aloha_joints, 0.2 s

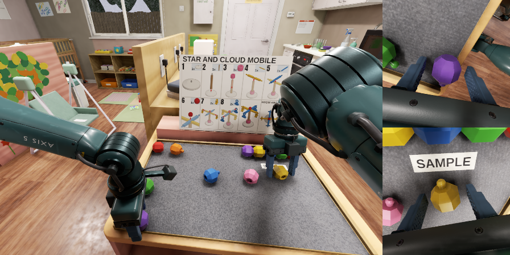R joints 113 -20 146 66 36 75 -31, 528 -234 31, -26 -5 -96, 20 -98 0, 64. L joints 119 42 -126 131 -83 65 3, 330 159 33, 0 0 -100, -98 -22 0, 64. Torso joints 285. Base. Camera 118 10 435, 85 9 -53, 11 -99 0
[2.084, 0.731, -2.207, 2.288, -1.452, 1.126, 0.056, 0.58, 1.980, -0.348, 2.555, 1.151, 0.630, 1.306, -0.534, 0.58, 0.285, 0.000, 0.000, 0.000]

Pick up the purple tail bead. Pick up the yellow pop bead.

[2.084, 0.731, -2.207, 2.288, -1.451, 1.126, 0.055, 0.26, 1.980, -0.348, 2.555, 1.150, 0.630, 1.307, -0.533, 0.25, 0.285, 0.000, 0.000, 0.000]
